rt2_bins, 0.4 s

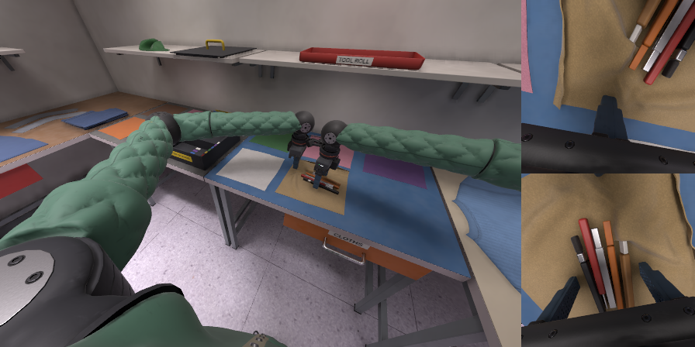R 727 25 779, 0 0 -100, 97 -22 0, 89. L 777 145 774, 0 0 -100, -100 5 0, 0. Base. Camera 142 36 1272, 69 31 -66, 41 -91 0

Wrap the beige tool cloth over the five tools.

0 128 128 126 128 128 128 59 128 128 126 128 128 128 255 128 128 128
